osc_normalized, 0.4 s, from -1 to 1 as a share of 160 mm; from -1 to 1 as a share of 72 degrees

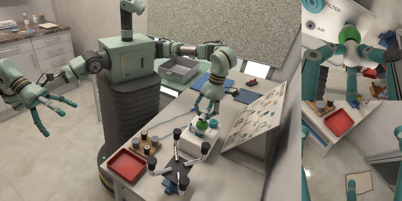R 366 -445 255, 59 52 -62, 69 -73 5, 142, tips 0 -82 147, 71 41 147, -71 41 147. L 579 80 209, 1 -12 -99, 98 -18 3, 23, tips 0 19 146, 17 -10 146, -17 -9 146. Base. Camera 977 -471 705, -68 46 -57, 54 84 4

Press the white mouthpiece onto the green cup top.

[-0.002, 0.000, 0.001, 0.000, 0.000, 0.000, -1.00, 0.000, 0.000, 0.000, 0.000, 0.000, 0.000, 0.000, 0.000, 0.000, 0.006, 0.000, -0.068, 0.000, 0.000, 0.000, 0.89, 0.000, 0.000, 0.000, 0.000, 0.000, 0.000, 0.000, 0.000, 0.000, 0.000, 0.000, 0.000]
